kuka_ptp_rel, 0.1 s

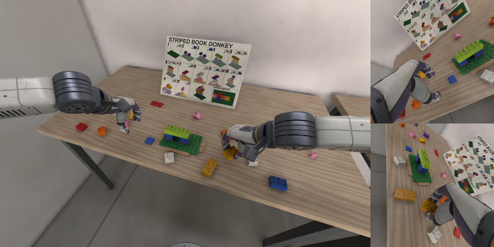R joints 112 66 -119 141 58 -53 56, 409 -172 814, 0 0 -100, 86 50 0, 26, tips 16 26 124, 23 67 125, 6 66 125, -10 40 63, -21 39 56. L joints 120 56 -118 125 70 -54 58, 501 174 867, 0 -1 -100, -95 33 -1, 47, tips 15 -16 124, 24 -78 125, 6 -78 125, -10 -40 66, -21 -39 58. Torso joints 529. Base. Head -2 46. Camera 129 -4 1242, 70 -2 -71, -3 -100 0

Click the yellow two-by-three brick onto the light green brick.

R: PTP_REL {A1 1.49, A2 -7.15, A3 2.08, A4 -2.19, A5 1.58, A6 -4.91, A7 9.80}
R: GRIP(11.0)
L: PTP_REL {A1 -0.37, A2 1.79, A3 -0.82, A4 0.24, A5 -0.80, A6 0.71, A7 -1.27}
L: GRIP(47.2)
